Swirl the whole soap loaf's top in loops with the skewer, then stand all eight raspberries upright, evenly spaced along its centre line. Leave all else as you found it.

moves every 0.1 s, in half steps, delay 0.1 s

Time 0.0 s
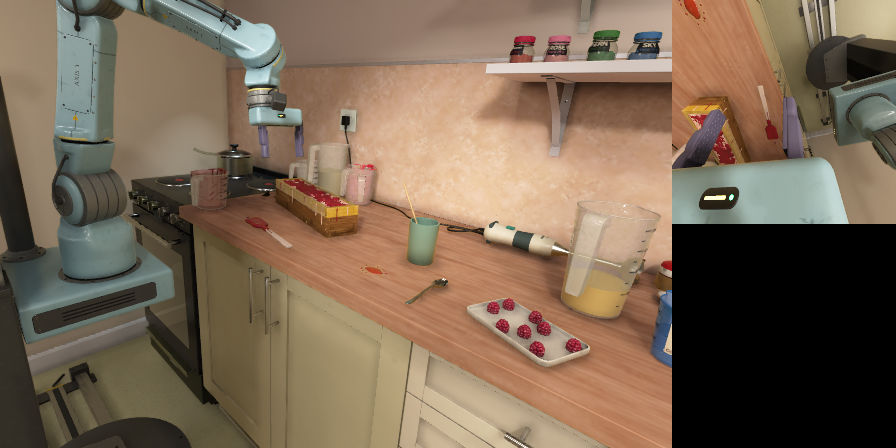C519 R465530443510598485422498438072e382458449

hold
B500497500
B500488500
B500477500
B500466500
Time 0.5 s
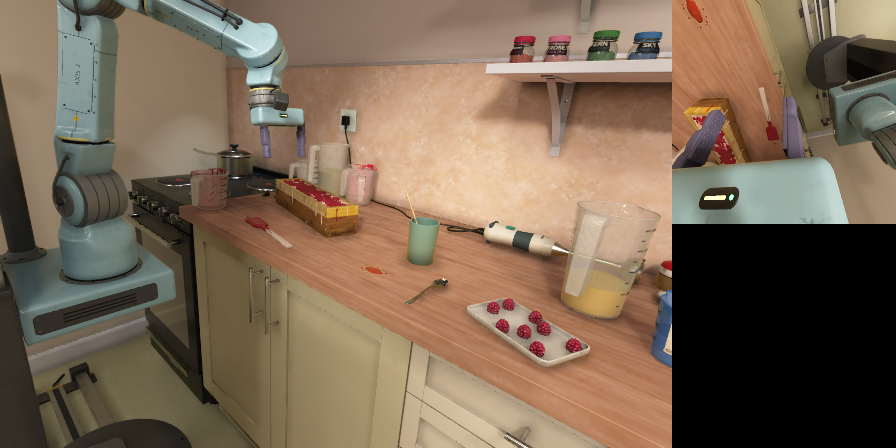C519 R467530441510598485422498438072e383458448

B500456500
B501448500
B501442500
B500439500
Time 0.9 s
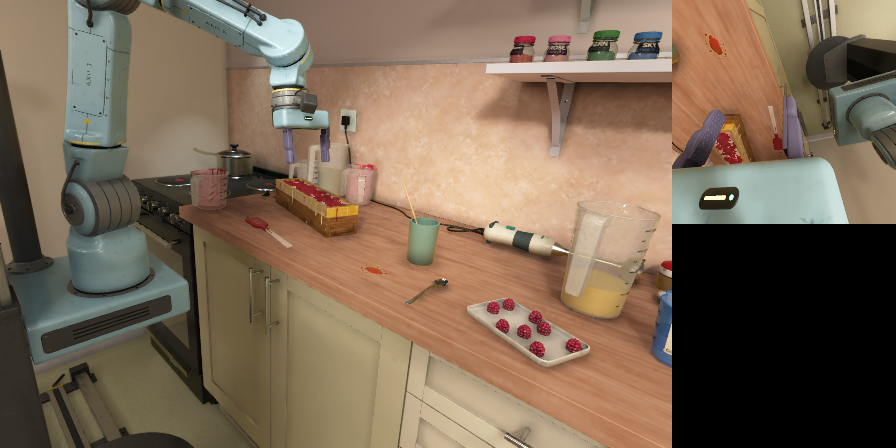C519 R482530427510598485422498438072e396458435

B500438500
B500439500
B501443499
B501447499
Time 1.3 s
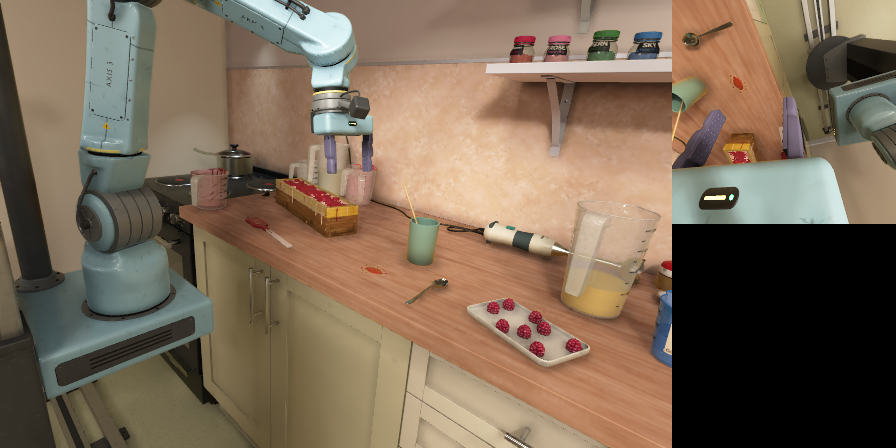C519 R502530407510598485422498438072e416458416

B500455500
B500463500
B500474500
B500485500
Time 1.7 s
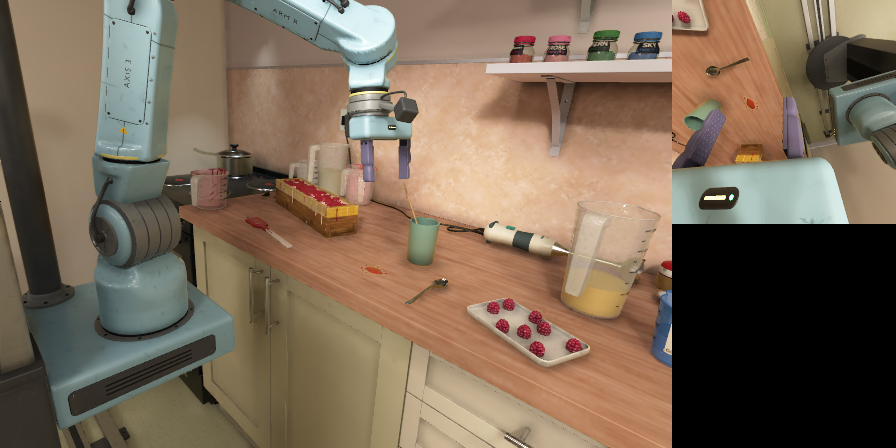C519 R515530394510598485422498438072e430458401

hold
hold
hold
hold
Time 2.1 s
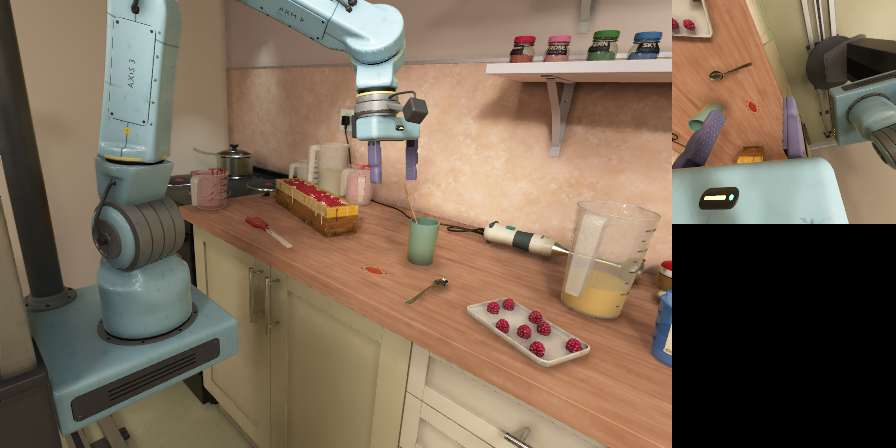C519 R516530393510598485422498438072e433458399

hold
R505504515497490497460
R510506533493478493460
R518510557487464488460
R522514574479452484468
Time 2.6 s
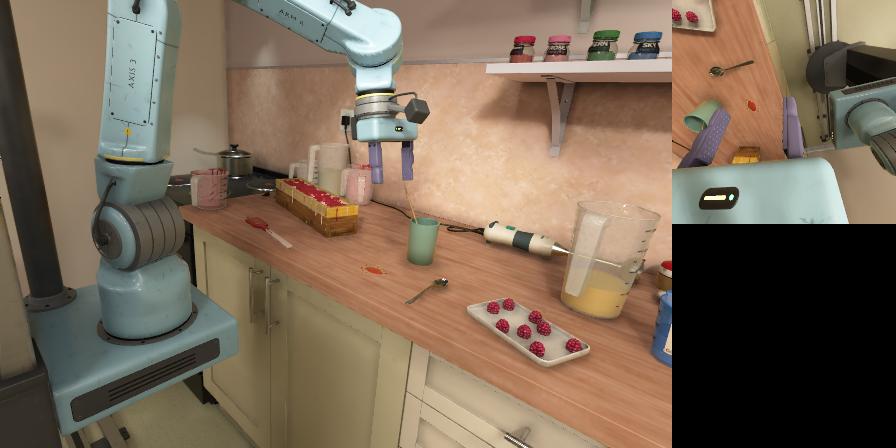C519 R518531396514598483427498432060e433458400

R525518585478446483500
R527518586479444481500
R528516585481444483500
R527516586481444483500
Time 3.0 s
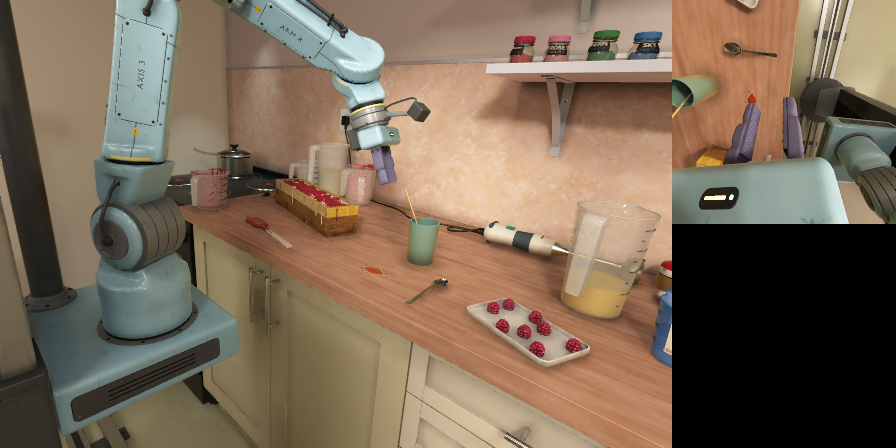C519 R523535414534591477458493409028e434458402

R525516588479444481500
R526516591479444481500
R526516591479446484500
R526516591479444484500
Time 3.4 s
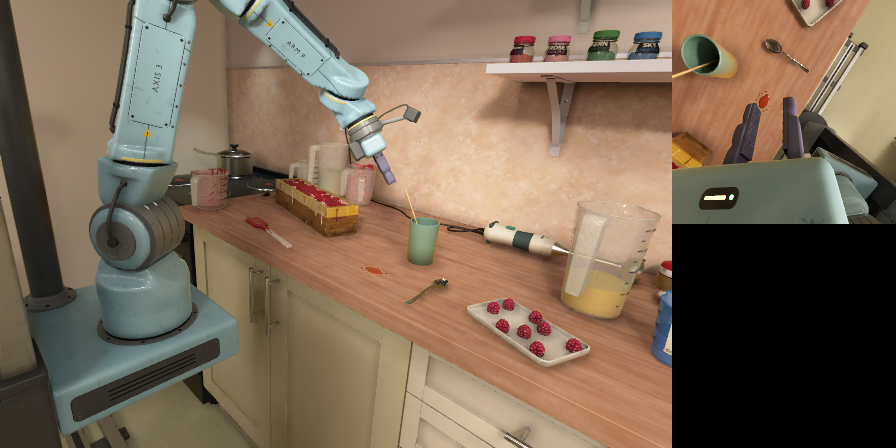C519 R529538433555582482497480402028e440459405

R526516591479444481500
R524516589479444481500e545514513
R524516589481444483500
R524514584482448484500
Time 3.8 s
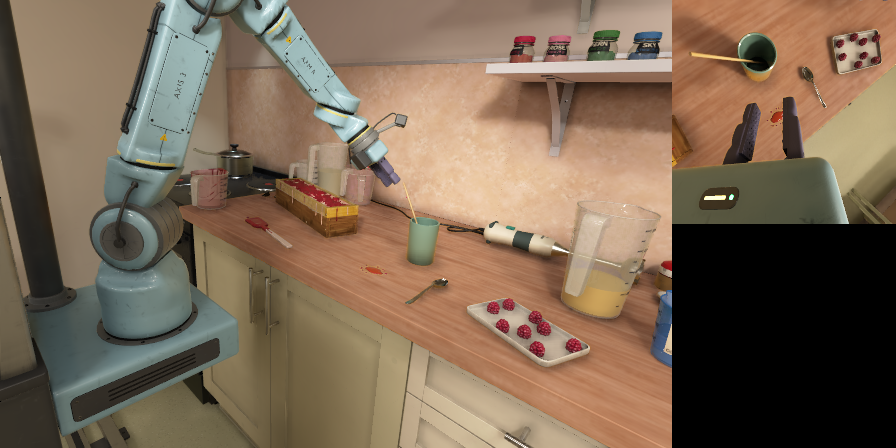C519 R535542454570572496533463414028e449462408

R516510569485460487500
R511508545490472491500
R505504521
R502502504499496499500
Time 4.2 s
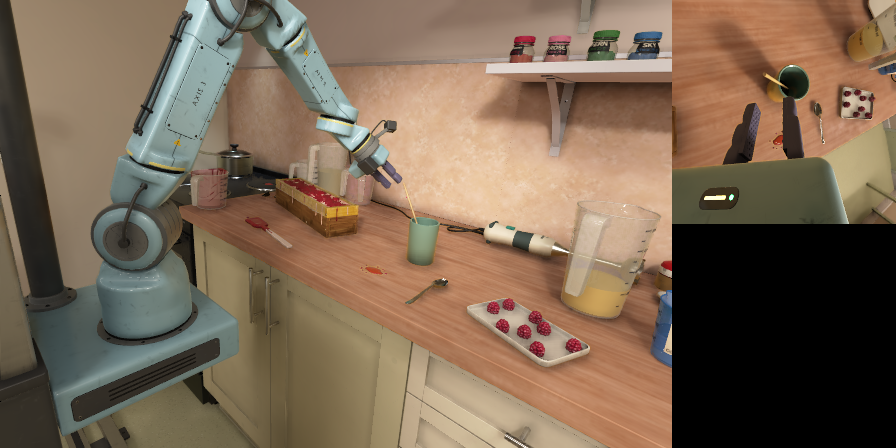C519 R539544469575565511553449433028e457465412

hold
hold
R510508501
R520518502
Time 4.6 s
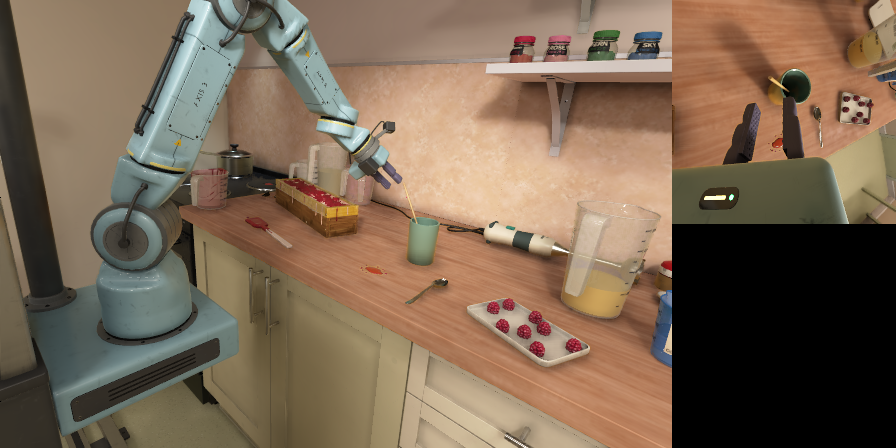C519 R539545470576564512554448434028e457465412

R530528503
R533534506
R530534506
R524528506503500500500
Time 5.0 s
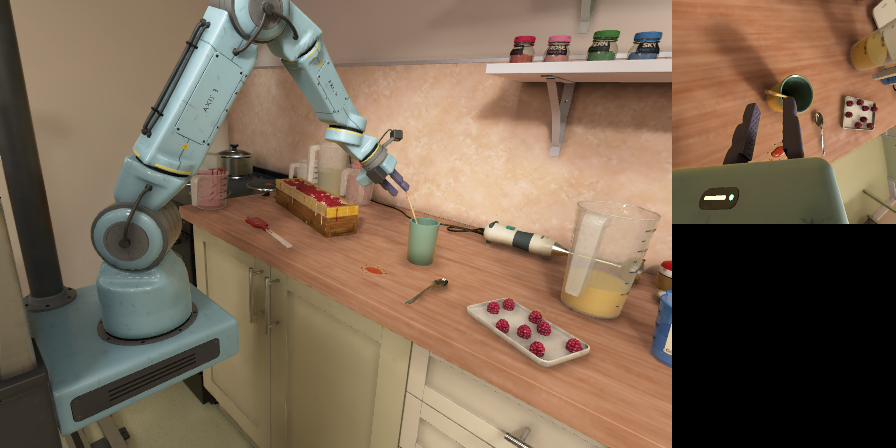C519 R545550470576564511554448434028e464469414

R517520508
R512516505500500500500
R506508503
R501502501
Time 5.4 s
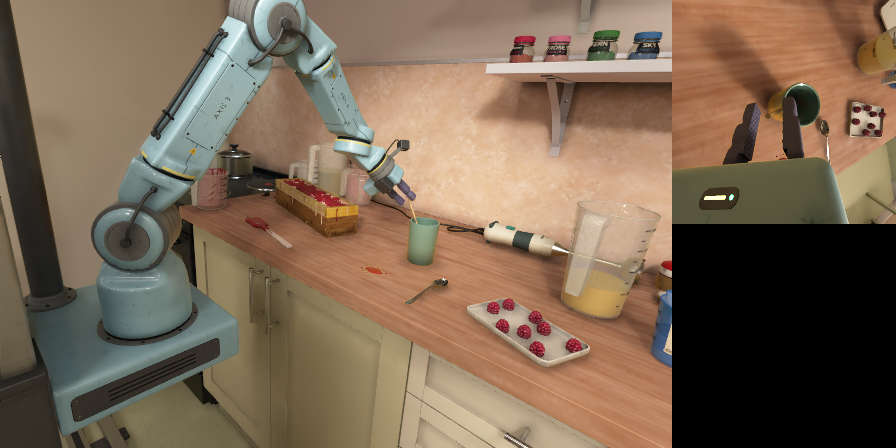C519 R549555472576564512554449433028e470472415

hold
R500500500500500500472
hold
hold
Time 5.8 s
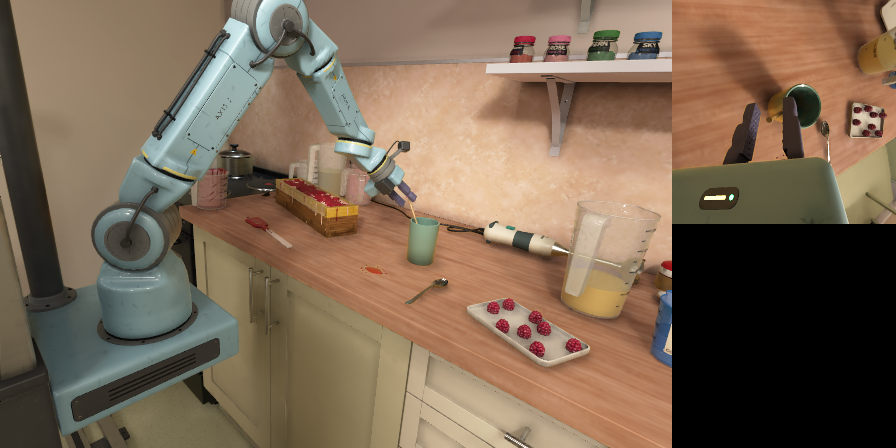C519 R549556472576564512554449433026e470473415

hold
hold
hold
hold
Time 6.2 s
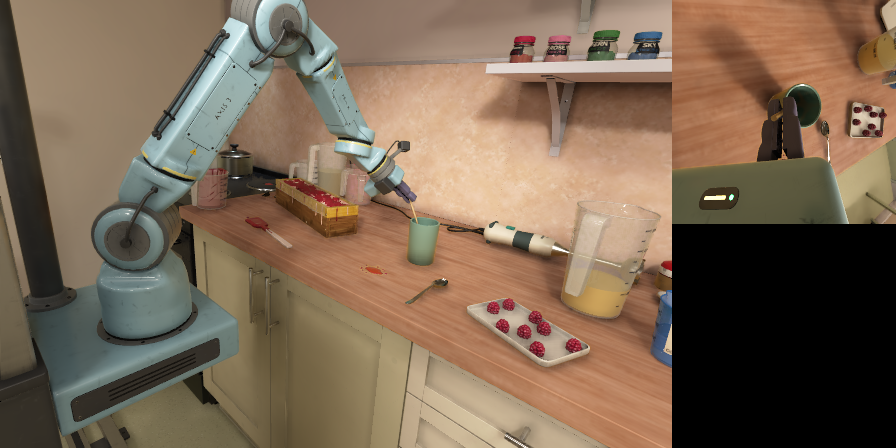C519 R549556472576564512554449433003e470473415

hold
R501486499503506500500e498498493
R501468499508512500500
R501446499516518501500
R501428496521524500500
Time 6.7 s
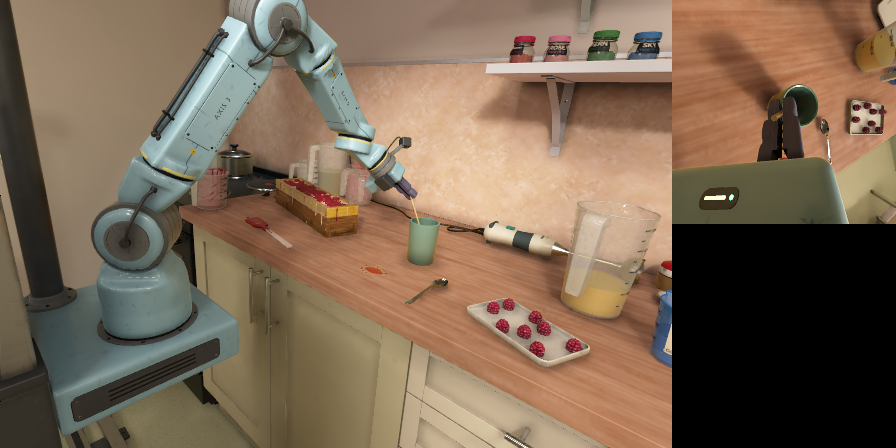C519 R549552471576564511551451429002e469472414

R501418493523526499500
R501416490521528500500
R502416489521528500500
R498420493521526500500
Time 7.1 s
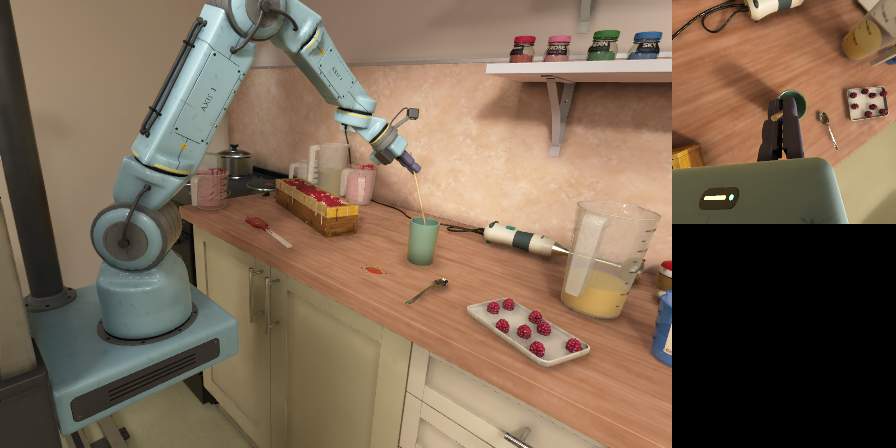C519 R549535470578563506536464414002e461467412

R478436518520516502500
R456456549514504502500e477490501
R440480569509492502500
R433498577506484503500
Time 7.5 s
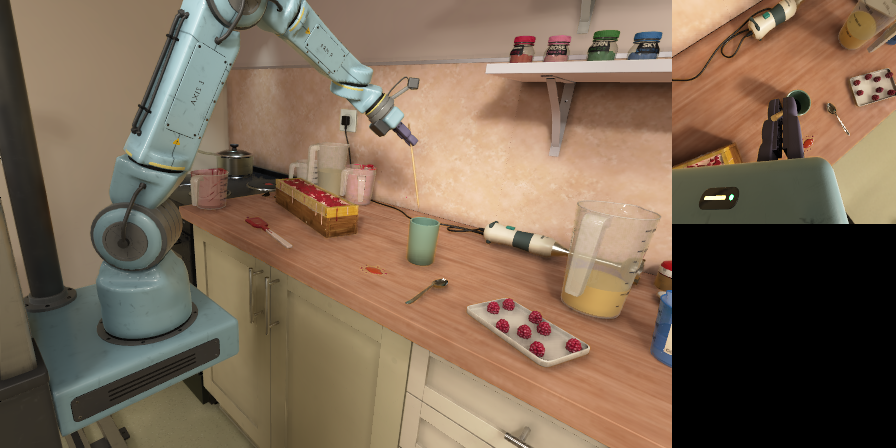C519 R544521474577563506526478406002e454464412

R428506583504480504500
R428508583503480506500
R429508581503482506500
R428506583504482504500
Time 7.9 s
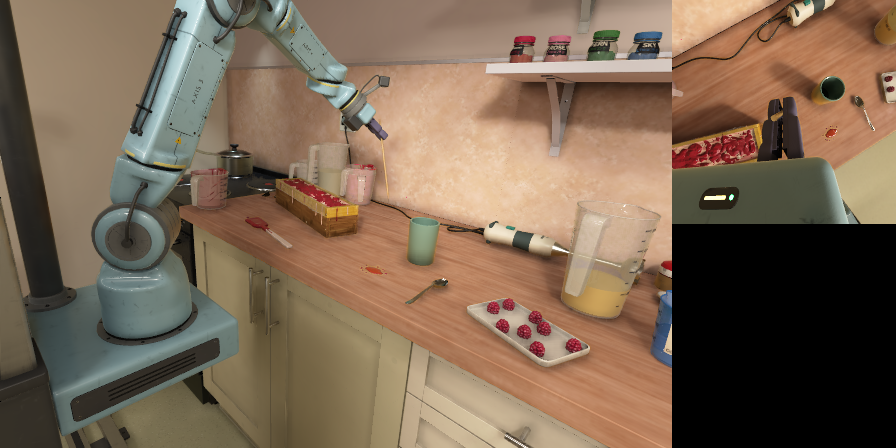C519 R529521492574565519539482410002e451463416

R428504583504480504500e507506522
R428506583504480504500e511510524
R429506584504480504500
R428506583504480504500
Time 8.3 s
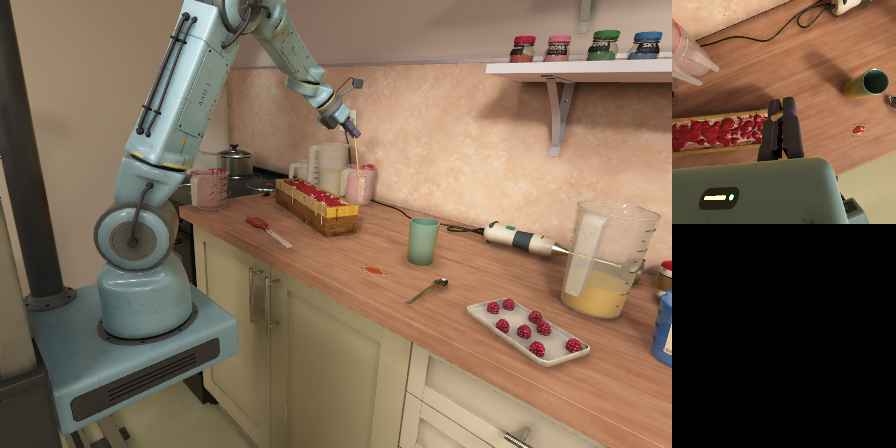C519 R513523510568566531552486416002e452465421

R428504583504480504500
R428506583504482504500
R428506583504482504500
R426506581503480506500e515522546
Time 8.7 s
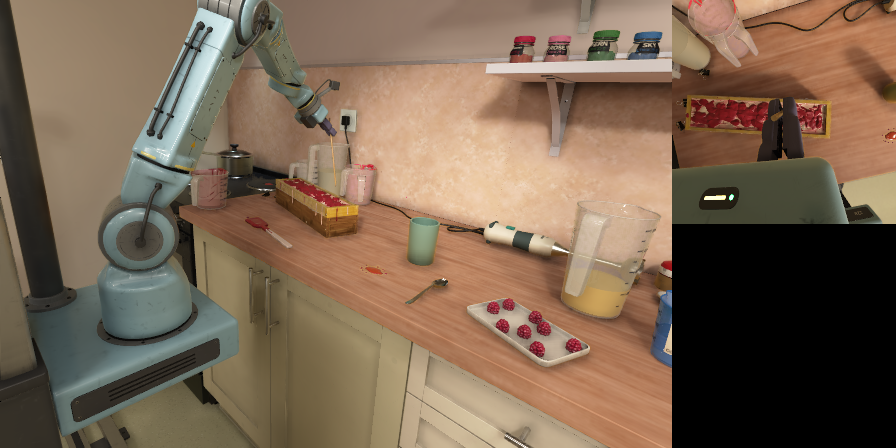C519 R497524529561567542564490424002e454468430

R426504581503480506500e515524549
R429504581504480504500e508524553
R425504583506480503500e503526557
R427506580504482504500e499530558
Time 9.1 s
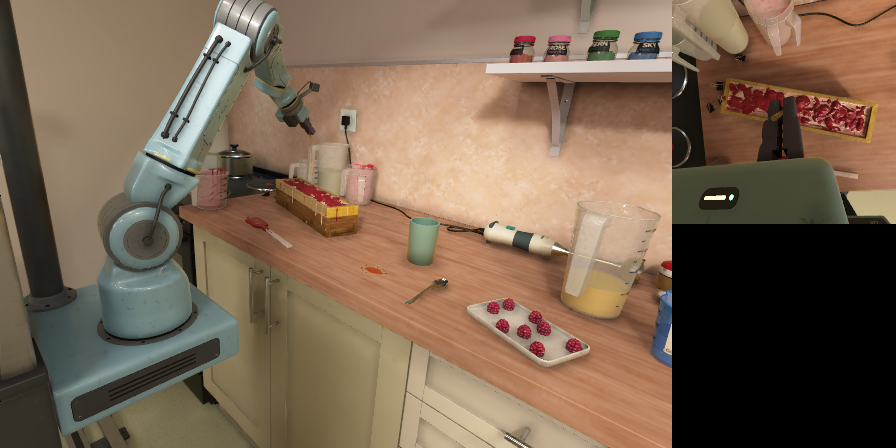C519 R480525547551568552575495434002e456473441

R429506581504482504500e497534560
R430504577503482503500
R445502561503484503500
R464502540503490503500
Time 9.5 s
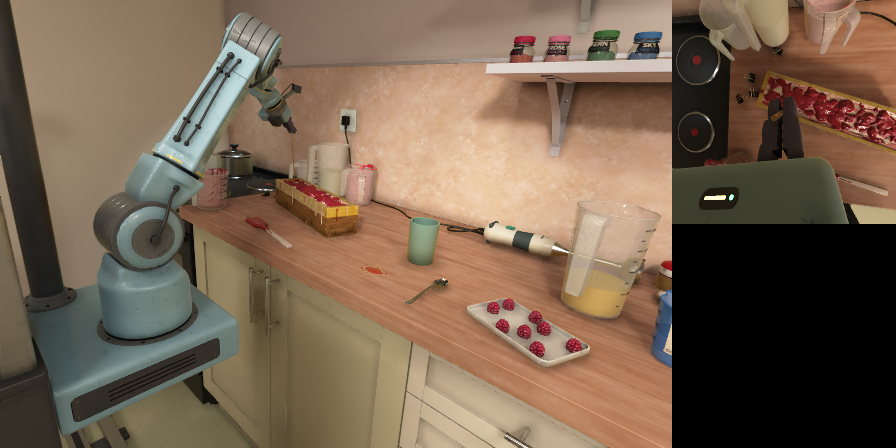C519 R465526565542568561583499445002e455480454

R484502518
R495500506500498500500
hold
hold
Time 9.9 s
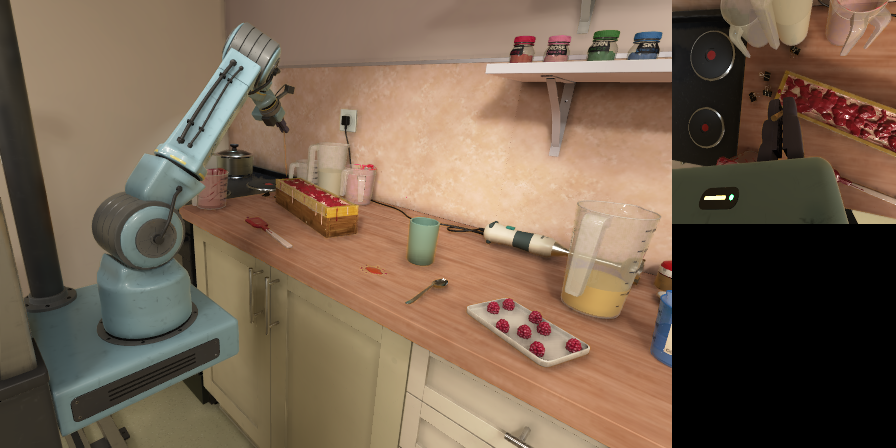C519 R459526571538568563586500449002e454482459

R496518502
R492534503500498500500
R494540503
R497536503
